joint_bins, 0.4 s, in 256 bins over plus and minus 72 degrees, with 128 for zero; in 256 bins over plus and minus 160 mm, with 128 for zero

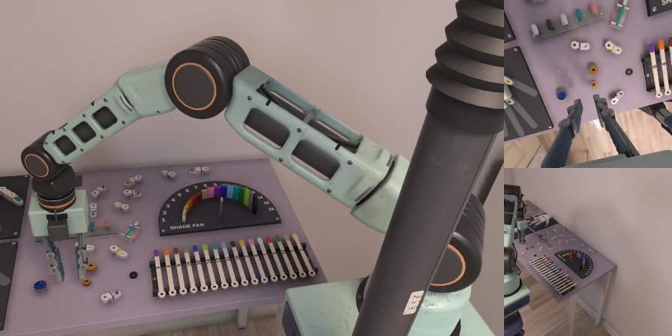R joints -51 63 5 69 -6 48 60, 392 502 853, 0 0 -100, -3 -100 0, 28. Torso joints 437. Base. Camera -345 382 1626, 77 -25 -58, -25 -96 9

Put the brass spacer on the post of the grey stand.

133 132 128 129 127 123 135 52 128 128 128 128
